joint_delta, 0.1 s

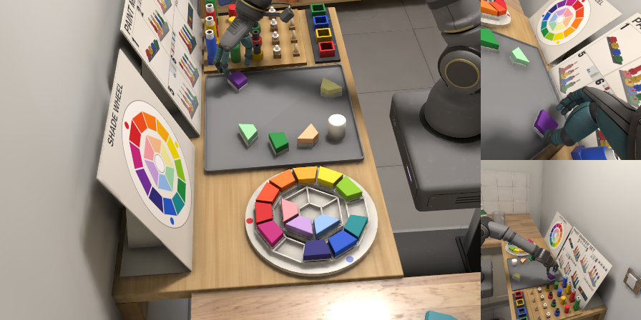R joints 36 25 10 94 37 48 -82, 520 -135 60, 0 0 -100, 85 53 0, 39, tips 13 13 104, 18 65 105, 3 65 105. Torso joints 539. Base. Camera 468 880 865, 5 -67 -74, -100 2 -8

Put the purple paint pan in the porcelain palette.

R501506503507504489491499t500500500i500500500m500500500 B500500500
